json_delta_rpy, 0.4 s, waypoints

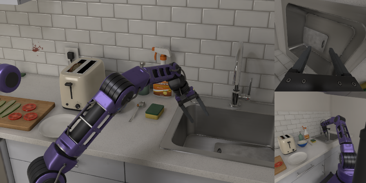R 587 -395 1001, 15 -49 -86, -18 84 -51, 60. Camera -737 -588 1792, 84 30 -45, 32 -95 -3

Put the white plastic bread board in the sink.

{"done": true}
